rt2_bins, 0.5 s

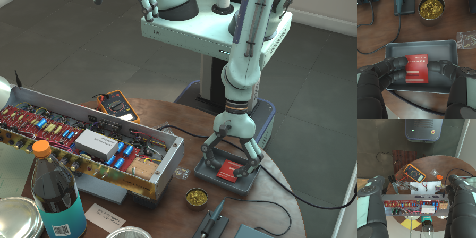R 528 -66 358, 0 0 -100, 0 100 0, 152, tips 0 -92 177, 15 90 178, -15 90 178. L 667 341 14, 42 13 -90, 5 -99 -12, 44, tips 0 35 159, 15 -28 159, -15 -34 160. Camera 1426 608 949, -64 -36 -68, -48 88 -1

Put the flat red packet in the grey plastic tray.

0 128 128 128 128 128 128 0 128 128 128 128 128 128 128 128 128 128 129 165 128 128 128 163 128 134 136 128 119 134 128 122 135
